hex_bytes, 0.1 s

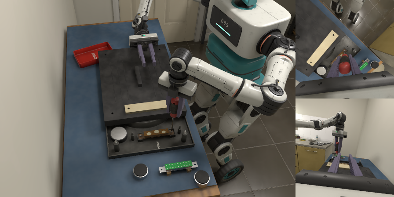R 11 794 930, 17 5 -98, -99 0 -17, 32. L 108 851 710, 0 100 0, 87 1 -50, 32. Base. Camera 1020, 1 74 67, 100 -1 0

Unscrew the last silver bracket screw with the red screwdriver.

800800800800800800BFE7FE80481A7F87F997CDB0800800800
